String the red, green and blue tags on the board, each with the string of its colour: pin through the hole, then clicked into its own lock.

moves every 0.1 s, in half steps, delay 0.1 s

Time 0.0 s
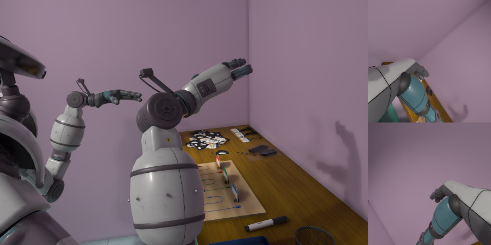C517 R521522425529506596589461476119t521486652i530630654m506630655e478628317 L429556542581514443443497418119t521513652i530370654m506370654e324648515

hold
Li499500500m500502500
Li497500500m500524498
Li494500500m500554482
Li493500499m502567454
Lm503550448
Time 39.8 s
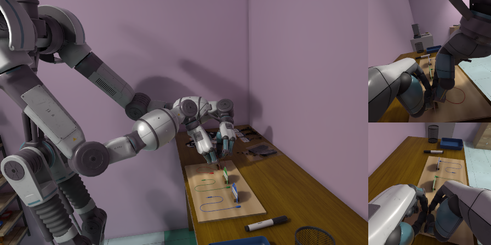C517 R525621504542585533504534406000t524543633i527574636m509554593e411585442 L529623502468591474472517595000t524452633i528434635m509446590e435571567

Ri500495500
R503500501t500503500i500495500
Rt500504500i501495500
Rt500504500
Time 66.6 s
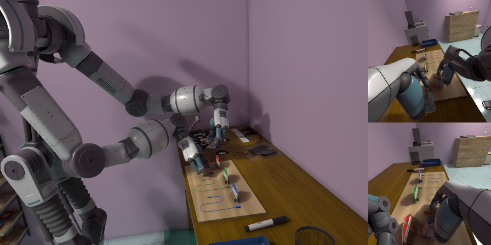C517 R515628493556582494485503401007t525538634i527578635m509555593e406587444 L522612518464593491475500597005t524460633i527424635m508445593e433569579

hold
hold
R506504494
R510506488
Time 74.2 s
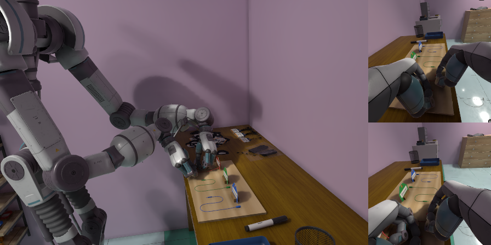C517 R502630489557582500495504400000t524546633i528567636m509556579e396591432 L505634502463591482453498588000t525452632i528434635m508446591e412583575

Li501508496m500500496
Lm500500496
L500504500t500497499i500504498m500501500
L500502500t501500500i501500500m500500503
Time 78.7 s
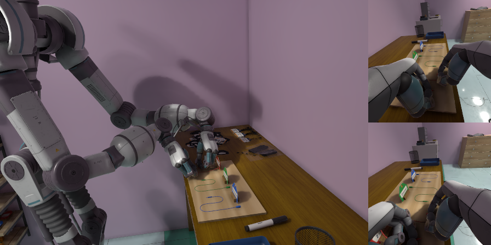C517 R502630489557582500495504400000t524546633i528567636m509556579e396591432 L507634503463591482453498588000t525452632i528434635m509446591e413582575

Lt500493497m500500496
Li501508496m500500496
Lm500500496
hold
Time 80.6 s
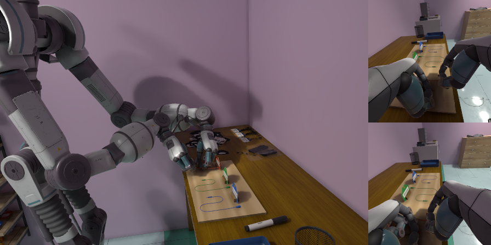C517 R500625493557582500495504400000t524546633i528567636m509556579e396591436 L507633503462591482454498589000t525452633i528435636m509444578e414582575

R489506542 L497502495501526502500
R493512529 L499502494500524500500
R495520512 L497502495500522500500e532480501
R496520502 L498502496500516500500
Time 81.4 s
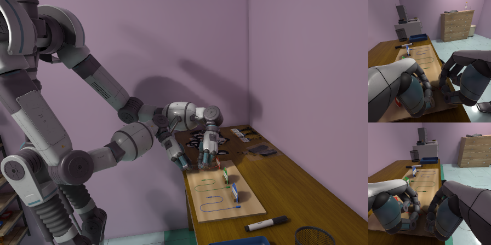C517 R497629502557582500495504400000t524546633i528567636m509556579e395591442 L506632502459591493480499598000t525452633i528435636m509444579e424577574

L500500500
hold
R500502500 Lm500501501
R503502501 Le504494512
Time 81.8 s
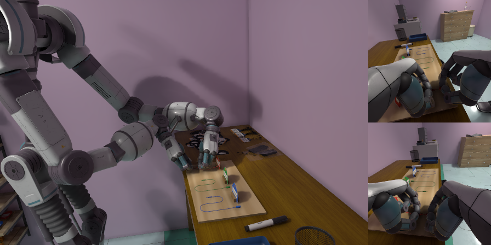C517 R497629502557582500495504400000t524546633i528567636m509556579e395591442 L506632502459591493480498598000t525452633i528435636m509444579e424576574

R506504499
R511504499 L500498500
R509504500 Le501496506
R507502501
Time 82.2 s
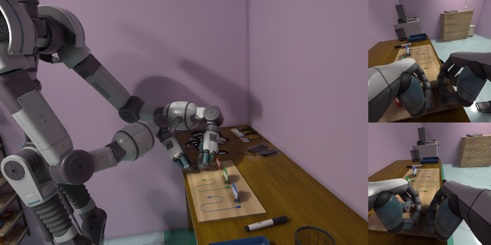C517 R499629502557582500495504400000t524546633i528567636m509556579e396591442 L506632502458591493480498598000t525452633i528435636m509445580e425576575

Le505492513
L500500500
R500500500
hold
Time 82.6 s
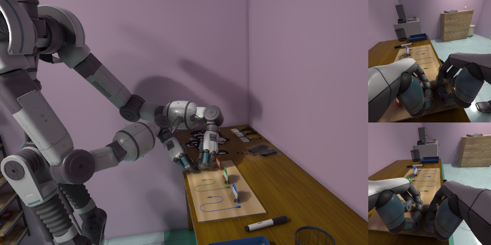C517 R499630502557582500495504400000t524546633i528567636m509556579e396591443 L506632502459591494480498598000t525452633i528435636m509445580e426574577

hold
hold
R501500502 L498500501
R503500501 L497500499
R503500501
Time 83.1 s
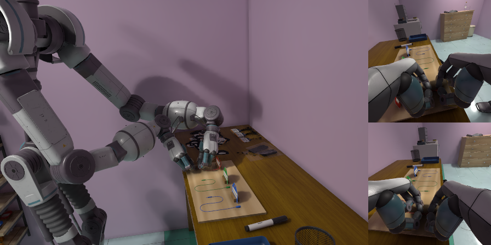C517 R499630503557582500495504400000t524546633i528567636m509556579e397591443 L506632502459591493480498598000t524452633i528435636m509445580e426574577

L497502499
hold
hold
Rt501505498i501495497 Li501505497m500500499
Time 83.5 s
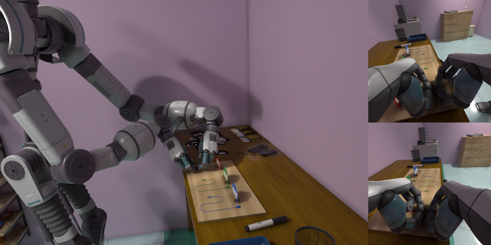C517 R500630503557582500495504400000t524546633i528567636m509556579e397591443 L506632502459591493480498598000t524452633i528435636m509445580e425575577

Rt501506497i501493496 Lt501495498i501506497
R503500496t501507497 L501500497t501494497i501507496
R503500494t501504498i500495497 L502500495t500496499i500504498m500499499
R502502490 L503500489
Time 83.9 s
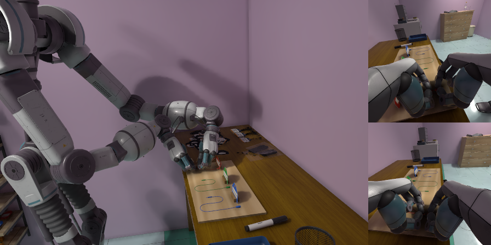C517 R500629502557582500495504400000t523546633i528567636m509556579e397591443 L506632502458591493480498598000t524452633i528435636m509445579e426575577

R501502488 L504502486m500500501
R502502487 L504502486t501497498
R502504490m500500501 L504504491
R501508493 L503506494t501496498
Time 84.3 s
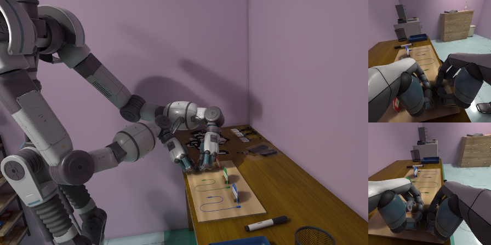C517 R500630500557582500495504400000t523546633i527567636m509556579e396591441 L506632499458591493480498598000t524452633i528435636m509445580e427574575

R500510496 L501508497
L500506500
R500506500 L500506500
Rt501506498i501494497m500500499 Li501505497
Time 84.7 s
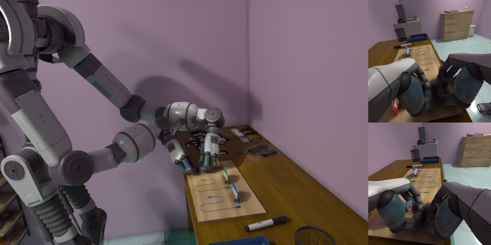C517 R500631499557582500495504400000t524546633i528567636m509556580e396591441 L507634499459591493480498598000t524452633i528435636m509445580e427574574

Lt500494498i501506497m500500499
Rt501507497i502493496 Lt500493497i501507496
Rt501508497i502492496
Rt501509496i502491495 L500504500499500498500t501491496i502508495
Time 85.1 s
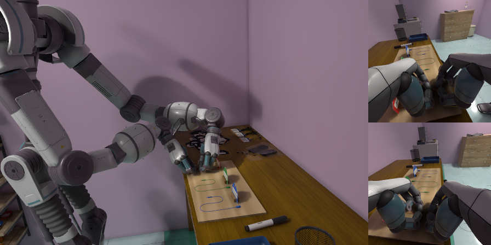C517 R500631499557582500495504400000t524546633i528567636m509556579e396591441 L507634499459591493480498598000t524452633i528435636m509445579e427574574

L500504500500500496500
R504502498 L498502501502500490500
L497502499501500488500
L497502499500500491500
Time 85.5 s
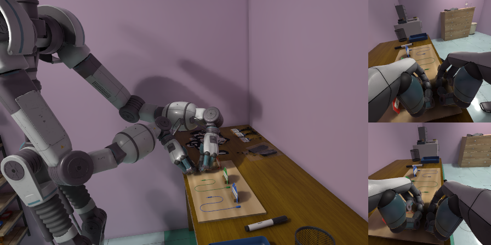C517 R500631499557582500495504400000t525546633i529566636m509556579e396591441 L507634499463593494480498598000t525452633i529435636m509445579e426575576

L500502500500500496500
L500504500
hold
hold
R504504498 Le502496508
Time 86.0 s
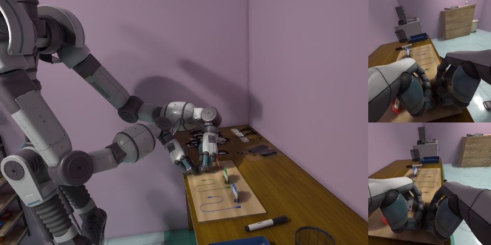C517 R500631499557582500495504400000t525546633i529566636m509556579e396591441 L507634499466594494480499598000t525452633i529435636m509445579e424576577

R504504500 L497504499
hold
R506502499 L496504500
Re510496497
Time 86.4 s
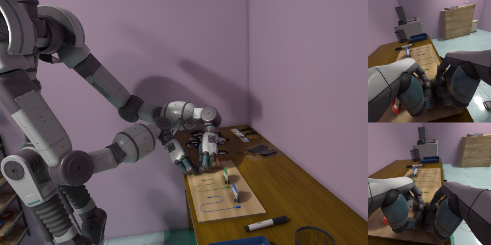C517 R500631499557582500495504400000t525546633i529567636m509556579e396591441 L507634499466594494480499598000t525452633i529435636m509445579e424575578

hold
hold
hold
hold
R504504500 L496504500
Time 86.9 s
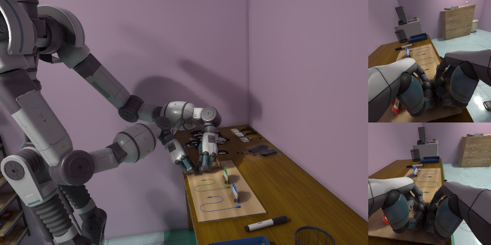C517 R501631499557582500495504400000t524546633i529567636m509556579e397591440 L507634499466594494480499598000t524451633i529435636m509445579e424575578

hold
L496504500501500502500
L496504500
R506504499
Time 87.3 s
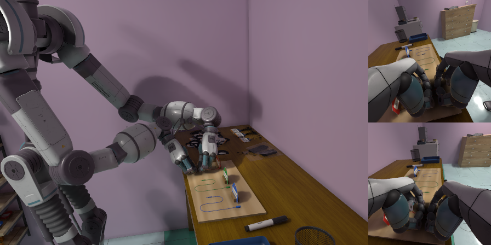C517 R501631499557582500495504400000t524546633i529567636m509556579e397591440 L506634499466594494479499598000t524451633i529435636m509445579e424575578

hold
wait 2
L496502500
R506502499 L493502499499502503500
hold
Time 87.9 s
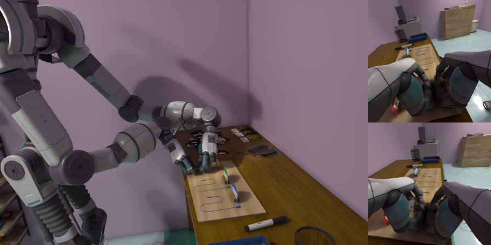C517 R501631499557582500495504400000t524546633i529567636m509556579e397591440 L506634499465594494479499598000t524451633i529435636m509445579e424575578

L496504500
hold
hold
hold
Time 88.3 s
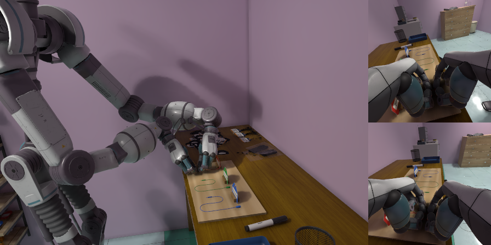C517 R501631499557582500495504400000t523546633i529567636m509556579e397591440 L506634499465593494480499598000t523451633i529435636m509445579e424575578

hold
hold
R506504499 L496504500499500503500
Rt503514493i502486491m500500501 Lt503487493i502514491m500500501
Rt504521489i503480486 L495504498500500504500t504480489i503520486
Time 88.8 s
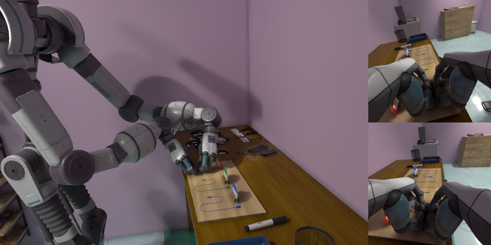C517 R501631499557582500495504400000t523546633i529567636m509556579e397591441 L506634499465593494480499598000t523451632i529435636m509445579e425575577

R507504501t505522488i504479485 L493504499500500504500t504479488i504521485
R507504501m500500499 L493504499500500504500m500500499
R508504498 L493504499498500505500i505522484
R510504497 L490504498499500507500
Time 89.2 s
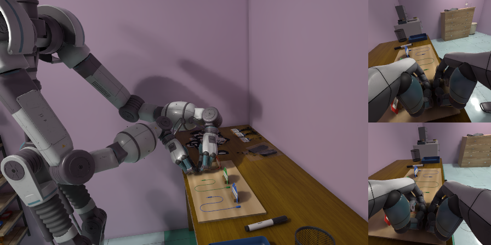C517 R501631499557582500495504400000t522547633i528567636m509556580e397591441 L506634499462592493480499598000t522450633i528434636m509445580e425575577

R512504498
R514504497 L488504499
R514504497 L486504499
R515504499 L486504499
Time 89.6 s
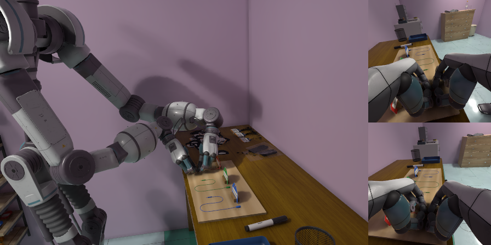C517 R502631499557582500495504400000t522547632i528567636m509556579e398591441 L505633499460591493479498598000t522450633i527434637m509445579e426575576

R517506498 L486506499
L486506499
R517506498 L486506499
L486506499
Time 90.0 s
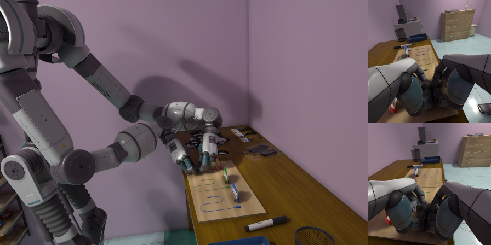C517 R502631499557582500495504400000t521547632i527567636m509556579e398591441 L505633499460591493479498598000t521449632i527434637m509445579e425575577

hold
R514506497 L487506498
R510506497 L490506498
R508506498 L495506498
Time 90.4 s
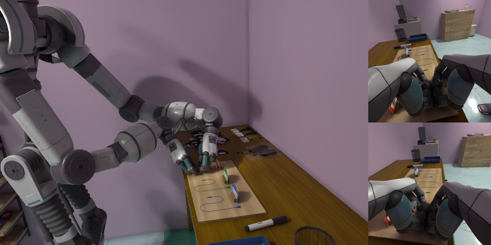C517 R502631499557582500495504400000t521547632i527567636m509556579e398591441 L505633499459591493479498598000t521449632i527434637m509445579e425575577

R505506497 L497506499
hold
hold
R504504498t506519490i504481487m500500501
R501504497t504509495i502492493m500499506 L498506501
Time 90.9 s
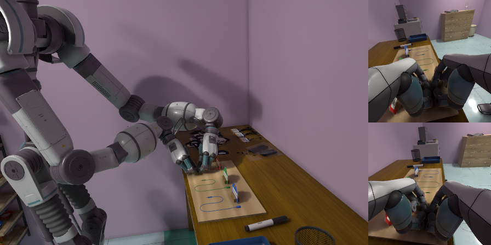C517 R502631499557582500495504400000t521547632i528567636m509556579e398591441 L505633499459591493479498598000t521450632i527434637m509445579e426575576

Rt503497500i499505498m500499511
R501504497t503493501i499510499m500501509
R498502496t503492502i498511500m500501508
R495498498t501492502i499507501m500500503
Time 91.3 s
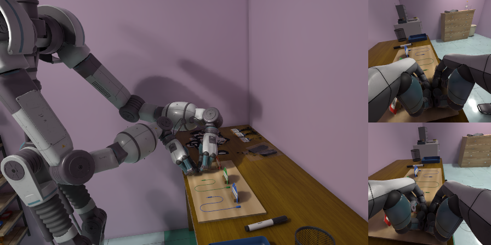C517 R502631499557582500495504400000t524544632i527573635m509555589e397591441 L505633499459591493479498598000t521450632i527434637m509445579e426575576

R491500500t500494501m500499503
R492500502t500498500
R496500500t500501500
Ri500499500
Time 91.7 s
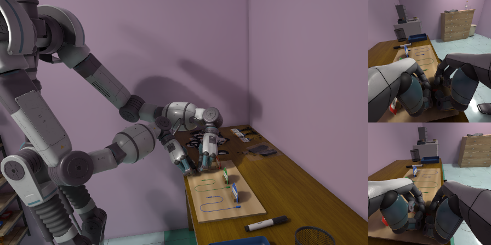C517 R500631499557582500495504400008t525537633i526577635m509555592e396591440 L505633499459591493479498598000t521450632i527434637m509445579e426575576

R500502500t500502500
hold
hold
hold
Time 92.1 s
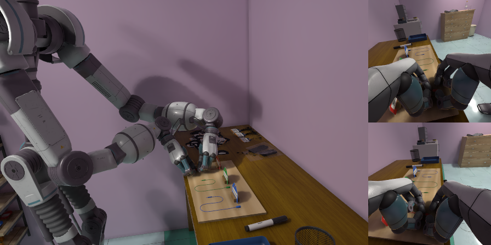C517 R500631499557582500495504400006t525539634i526577635m509555592e396591440 L505633499459591493479498598000t521450632i527434637m509445579e426575576

R500502500t499503500i500497500
R500504500t499504500i500495500
hold
Rt500504500i501495500
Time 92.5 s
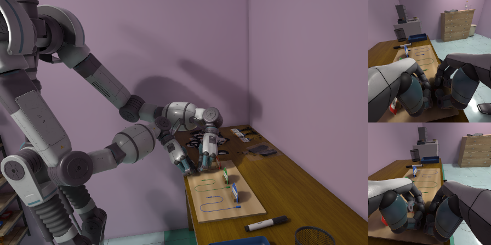C517 R500631499557582500495504400002t525541633i527574635m509555592e396591440 L505633499459591493479498598000t521450632i527434637m509445579e426575576

Ri501495500
Rt499503500
Rt499503500i500495500
Rt499504500i500495500
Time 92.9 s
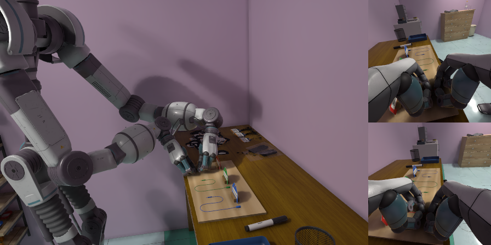C517 R500631499557582500495504400000t525545633i528568635m509555592e396591440 L505633499459591493479498598000t521450632i527434637m509445579e426575576

Rt499500500i499500500
Rt500503498i501497498
Rt500507497i501493496m500500496
Rt501509496i502491495
